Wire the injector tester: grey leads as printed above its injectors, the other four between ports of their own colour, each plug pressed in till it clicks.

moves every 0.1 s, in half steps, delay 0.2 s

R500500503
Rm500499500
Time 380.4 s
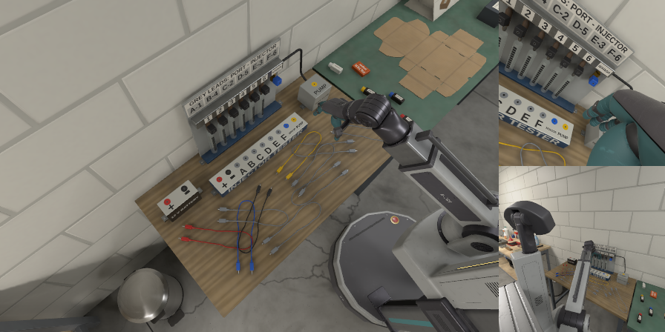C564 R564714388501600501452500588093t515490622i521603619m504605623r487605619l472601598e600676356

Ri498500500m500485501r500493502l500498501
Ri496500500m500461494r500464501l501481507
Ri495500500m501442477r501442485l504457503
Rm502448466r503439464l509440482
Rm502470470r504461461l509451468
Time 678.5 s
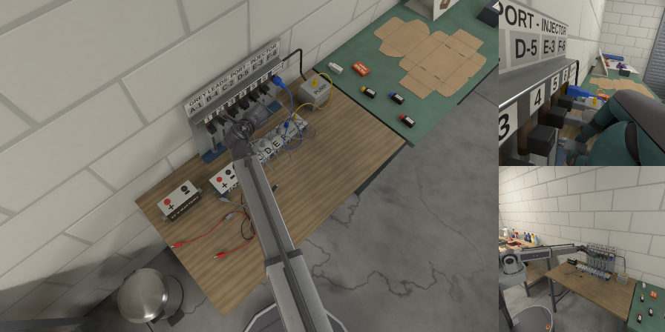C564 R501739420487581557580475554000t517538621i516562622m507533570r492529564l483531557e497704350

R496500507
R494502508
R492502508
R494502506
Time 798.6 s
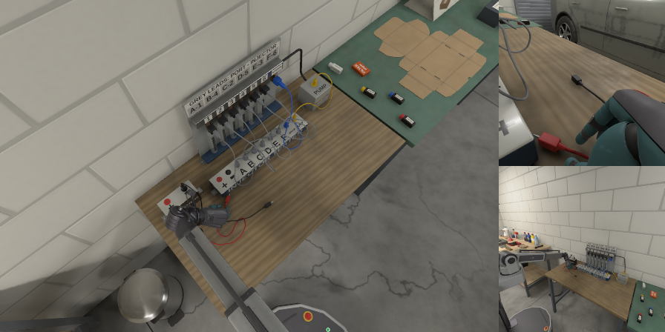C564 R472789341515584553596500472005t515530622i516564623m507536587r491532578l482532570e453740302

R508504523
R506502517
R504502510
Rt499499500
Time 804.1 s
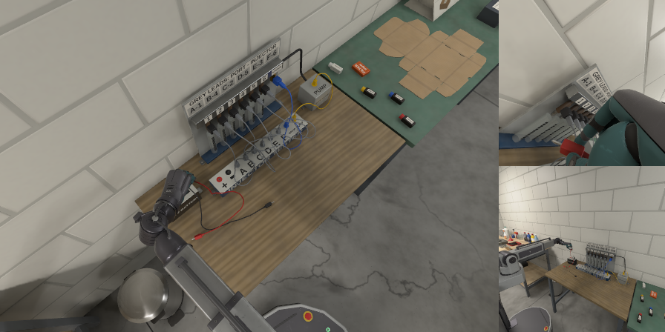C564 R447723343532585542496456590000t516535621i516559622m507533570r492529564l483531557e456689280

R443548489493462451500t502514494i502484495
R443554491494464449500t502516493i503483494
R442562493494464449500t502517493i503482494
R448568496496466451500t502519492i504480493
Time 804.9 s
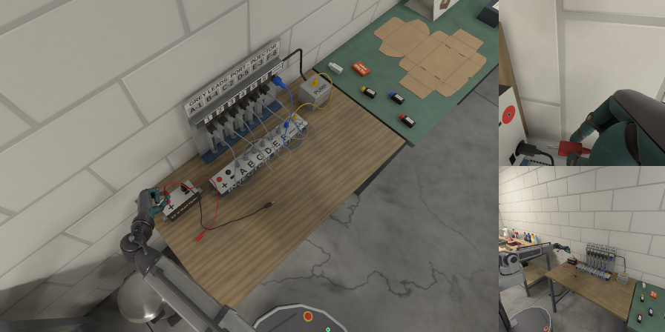C564 R424746339558554562431492572000t515536621i524558622m507533570r492529564l483531557e437711275

R486542506496498496500
R493524504t509513495i497486495l501500500
Rt506509497i501494498
R501502501t503509497
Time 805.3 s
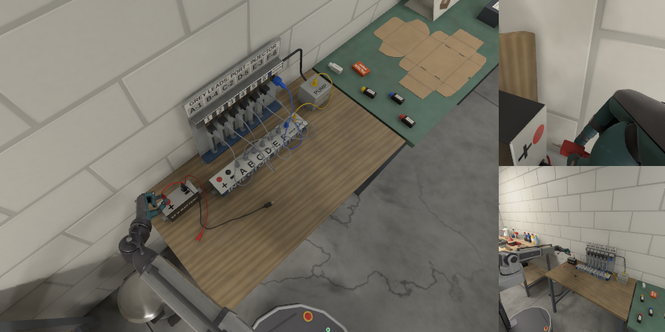C564 R420756340559551562428499569000t515535621i516559622m507533570r492529564l483531557e431721277

Rt499509497
Ri501492498
hold
hold
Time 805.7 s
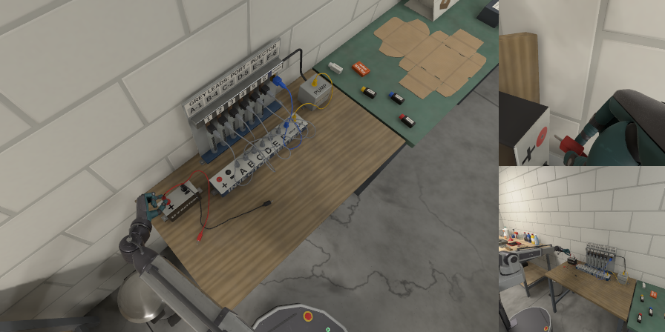C564 R419758340559551562428500569000t519536621i516560622m507533570r492529564l483531556e431722277

hold
hold
hold
Rt499507498i501491498
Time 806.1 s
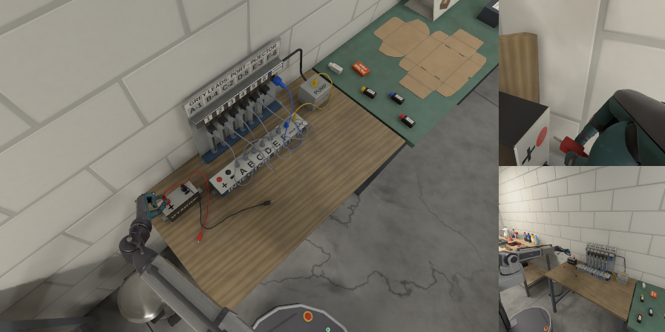C564 R419758340559551562428500569000t518536621i516560622m507533570r492529564l483531556e431722277

hold
R500502503500500494500
R499504501501500484500
R499506501504500479500t501510497
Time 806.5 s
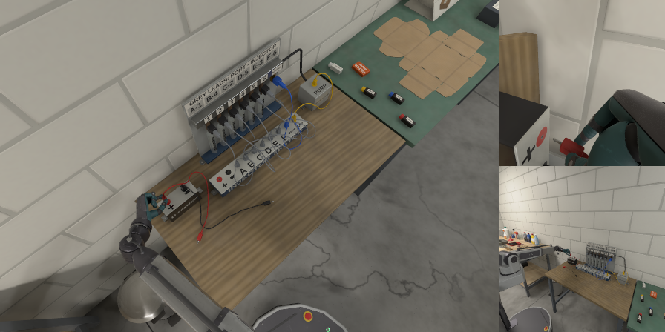C564 R419758340559551562428500569000t517535622i516559622m507533570r492529564l483531556e431722277

R499506501504500479500
R499504501503500486500
hold
hold
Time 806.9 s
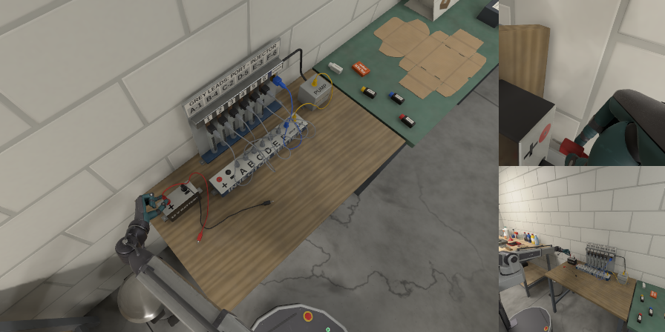C564 R419759340565542563428507569000t516534622i516559622m507533570r492529564l483531556e427725277

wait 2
R501500501
hold
R501502501
R500508500506500503500
R499514499508500506500
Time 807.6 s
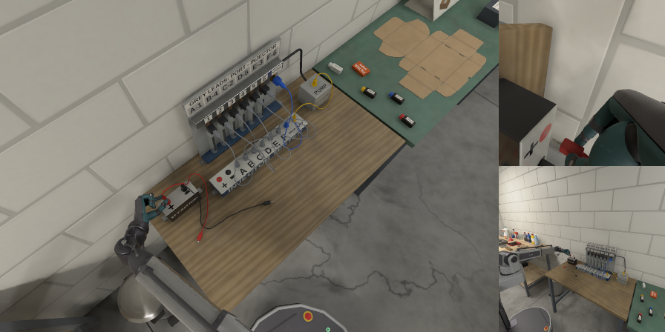C564 R419759340566540563428509569000t516535622i516559622m507533570r492529564l483531556e427726277

R500512500507500504500
R503510500
R503508500
R501508501
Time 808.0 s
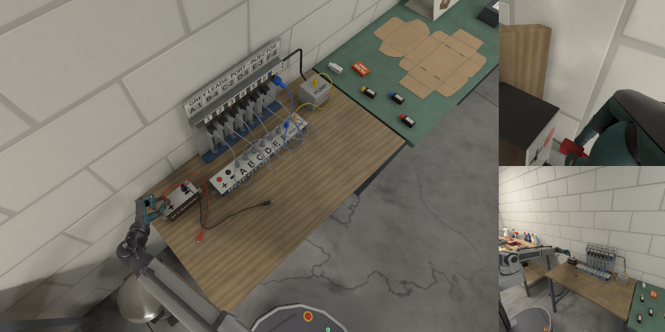C564 R419761340565539565428504570000t516535622i516559622m507533570r492529564l483531556e427729276

R503508503
R503510503
Rt500510496
Rt500512496i501491498
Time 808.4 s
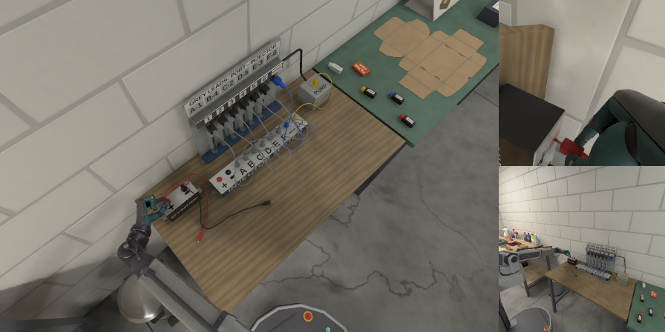C564 R419762340565538565428504570000t517535622i516559622m507533570r492529564l483531556e427731276

Rt501514495i502488497
Rt501516494i502486496
Rt503523490i504479492m500500501l501500502
R503506503497502500500t504533482i506468485r500501499
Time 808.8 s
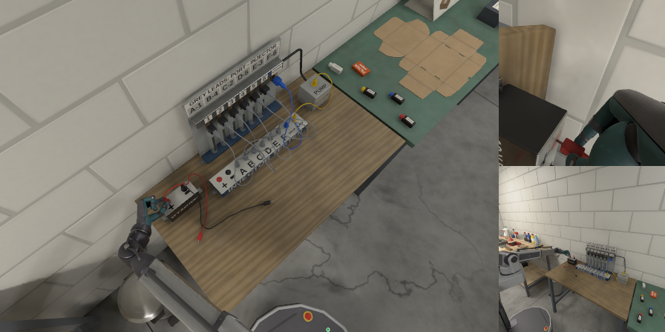C564 R419763340565538565428504569000t516535622i516559622m507533570r492529564l483531556e427731276

R504510501t505534480i507466483
R506514503494500500500t505535480i507465482m500500499l500500501
R507516501t504534481
R507518501r499500498
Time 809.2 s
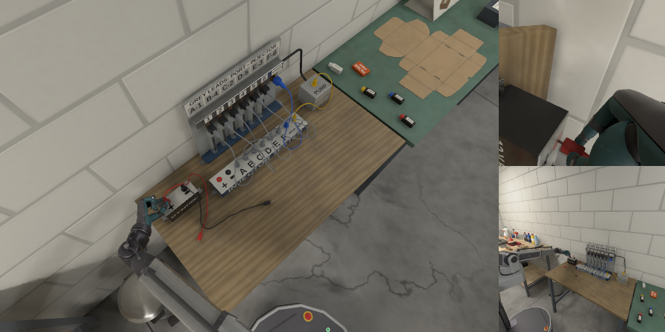C564 R419764340566539565429504570000t516537621i516559622m507533571r492529564l483531557e427732276

R504520501
R504522501
hold
R507516501
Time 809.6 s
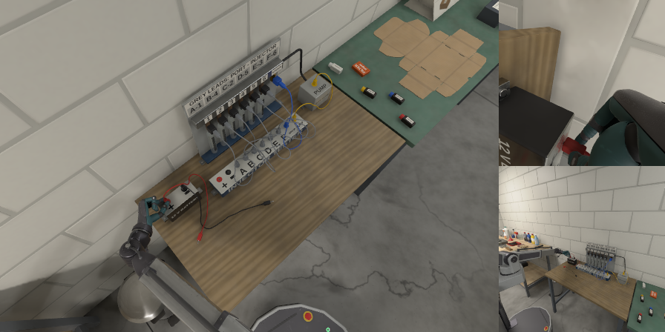C564 R419766340565540564428505569000t515538621i516560622m507533570r492529564l483531557e427733276

hold
hold
R504506501t506528485i506467486r500500499
R501498501t502512495i502486496
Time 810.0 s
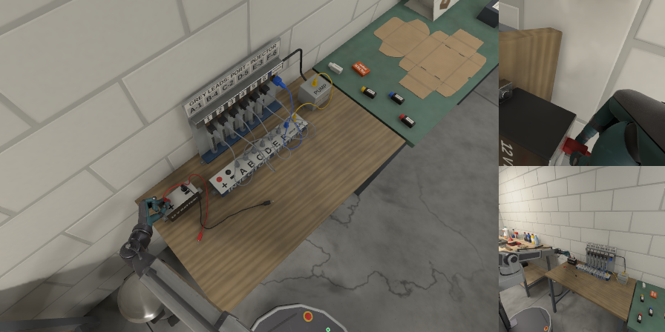C564 R419766340565540565428505569000t513539621i516561622m507533570r492529564l483531557e427733276

R499496499t499500500i500501500r499500500l499500500
R496496496t499500500r499500500l499500500
R489496489t499500499r500500499l501500500
R486494480t500500499i500499500r501500500l501500500
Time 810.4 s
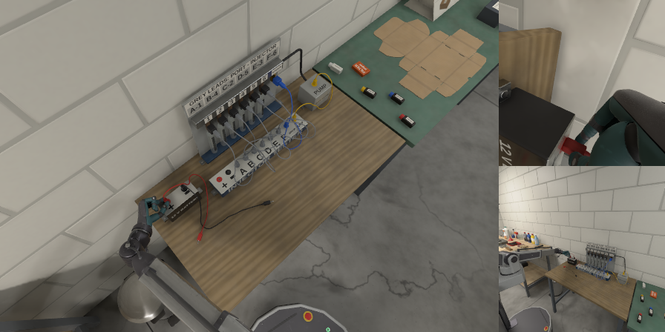C564 R419766340565540564428505570000t513538621i516562622m507533570r492529564l482531557e427733276

R494486469499498499500t500498499i500501500
R513476459494496497500t501491501i499506501m500500505r500500504l500501504
R544476448483486489500t501489501i499508500m500501506r500499506l500501506
R574482441470474482500t502492501i500505500m500502511r499501509l500501510
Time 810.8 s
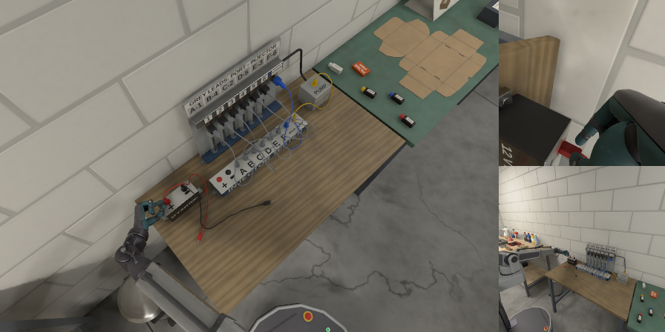C564 R417765336565540564428506570000t513537620i516563622m507533570r492529564l482531556e425731272

R596490441462464476500i500501500m500501505l500500506
R607494446458460475500m500500507r499502506l500501505
R612498456455460472500m500501506
R610500466455462472500r500501503l500501502
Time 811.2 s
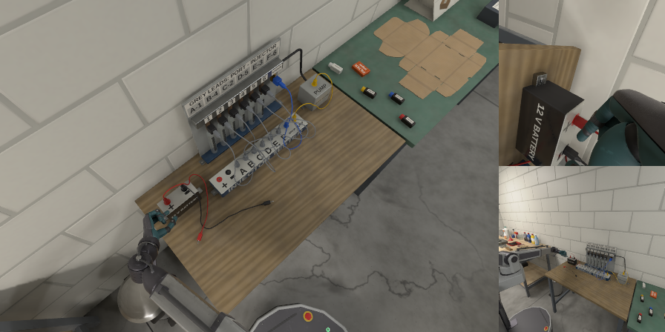C564 R430760323559544567420527553009t514527622i515569623m507534580r492529573l482532565e443721263

R606504476455462472500r500501502l500500502
R603506482455460472500m499502502l500500504
R598508490455460472500
R593508497453460473500l500500502
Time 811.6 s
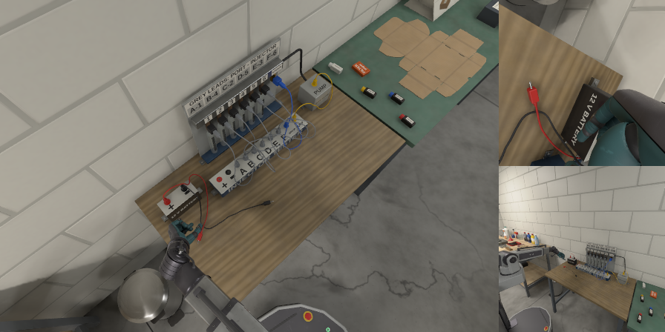C564 R450760316551553568417552521010t515526622i515569623m507535585r491531577l482532567e467710263

R591510506453462473500
R588512511455462472500
R582512520456460470500
R576514525456460470500
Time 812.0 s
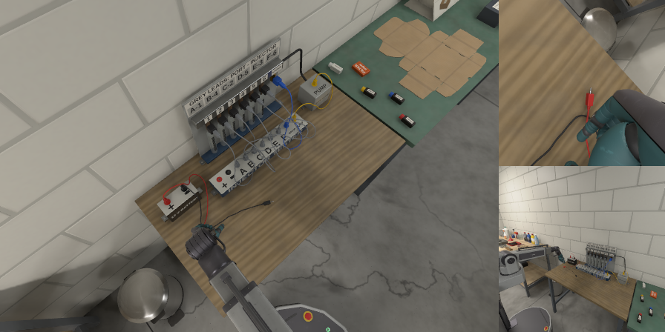C564 R470762313544565563430568479011t515526622i515569623m506537587r491531578l482532570e483705273

R572516533455462472500
R566518538456462470500
R561518547456462470500
R555520552455462469500
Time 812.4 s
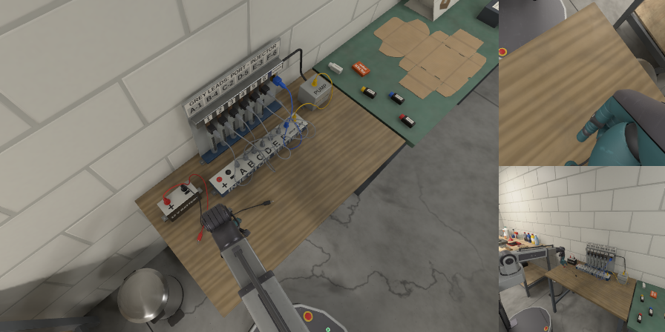C564 R488766317541575552460566436011t515526622i515569623m506537587r491531578l481532570e489706290

R548524559455462469500
R542526565456460470500
R535528569459462473500
R527532569463468475500
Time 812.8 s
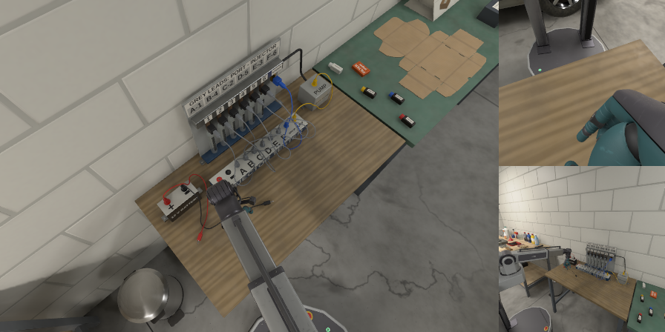C564 R500770326544581539494546411011t515526622i515569623m506537587r491531578l481532570e488713311

R517536565472474477500
R510534555482482484500
R504532535490492493500
R501528521
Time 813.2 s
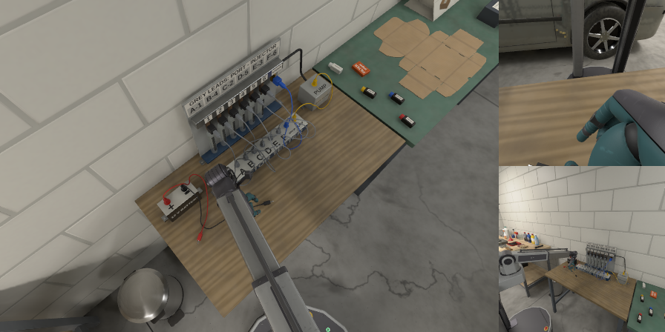C564 R506777339550582528522520404011t515526622i515569623m506537587r491531578l481532570e482725330

R501518510
R501506504
hold
hold
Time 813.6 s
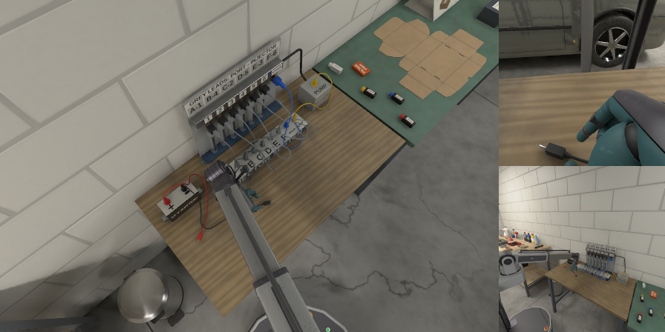C564 R506782344552581527526515405011t515526622i515569623m506537587r491531578l481532570e481732336

R514504506500498500500t500501500i500499500
R528508508t500503500i500496500l501500500
R534518508500498503500t501511497i501488498m501498497r500499497l501500498
R528524508t500502500i500498500m501500500r500499500l501500501
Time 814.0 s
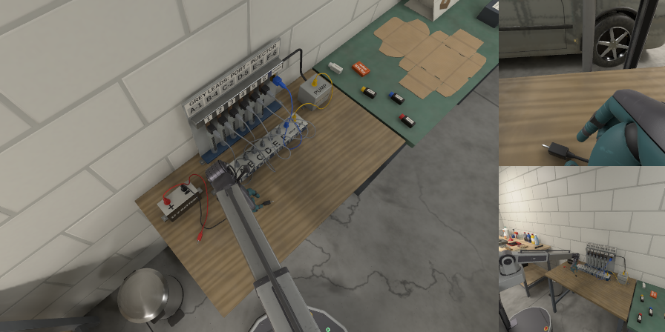C564 R508783345551581527527515405010t515527622i515568623m506537587r491531578l481532570e482732336

R520528506500500503500t500497501i500503501m500500501r500500501
R511526503t500494502r500500501
R504520501
R501514501t500499500
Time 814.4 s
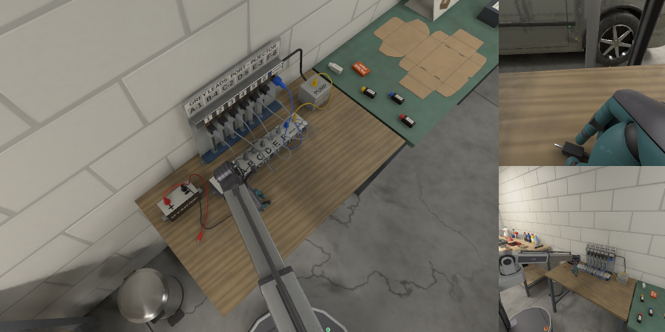C564 R513788346550582527527515405006t515529622i515565623m506536587r491531578l482532570e487736337

R501508501l500501500
hold
Ri499501500
hold
hold
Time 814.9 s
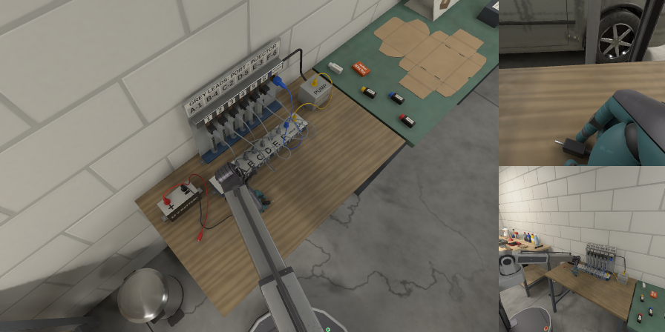C564 R514790346550582527527515405008t515528622i515567623m506536587r491531579l482532570e488738337

hold
R499504501i499502500
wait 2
Rt500503500i500497499
Rt500505500i501495499
R500506503i500497499
Rt500504500i500501500
Rt500504500i499503501
